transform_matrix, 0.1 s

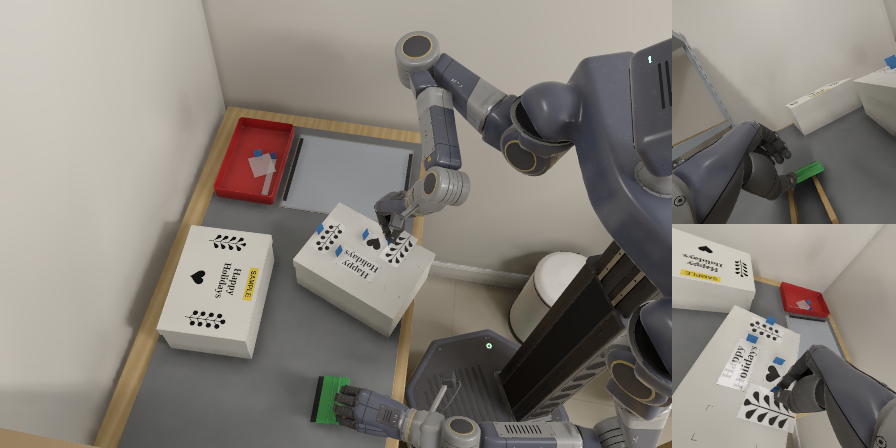R 332 -223 178, 0 20 -98, 53 -83 -17, 0, tips 15 40 125, 17 51 125, 6 45 65, -10 42 58, -22 41 52. L 484 75 82, 40 -45 -80, -77 32 -56, 20, tips 15 -29 125, 21 -64 125, 4 -64 125, -12 -65 122, -27 -67 110. Base. Camera 587 380 1209, -12 -53 -84, -98 21 1
right matrix: 0.848 0.530 -0.002 0.332 0.520 -0.831 0.197 -0.223 0.103 -0.168 -0.980 0.178; gripper: 0.000; thumb: 0.015 0.040 0.125; index: 0.017 0.051 0.125; middle: 0.006 0.045 0.065; ring: -0.010 0.042 0.058; little: -0.022 0.041 0.052
left matrix: -0.506 -0.766 0.396 0.484 -0.833 0.316 -0.454 0.075 0.223 -0.560 -0.798 0.082; gripper: 0.020; thumb: 0.015 -0.029 0.125; index: 0.021 -0.064 0.125; middle: 0.004 -0.064 0.125; ring: -0.012 -0.065 0.122; little: -0.027 -0.067 0.110
base: 0.000 0.000 0.000

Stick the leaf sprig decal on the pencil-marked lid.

right matrix: 0.805 0.593 -0.018 0.337 0.584 -0.787 0.196 -0.193 0.102 -0.169 -0.980 0.168; thumb: 0.016 0.050 0.121; index: 0.018 0.045 0.124; ring: -0.011 0.042 0.058; little: -0.021 0.040 0.053
left gripper: 0.019; thumb: 0.015 -0.030 0.124; little: -0.027 -0.066 0.110
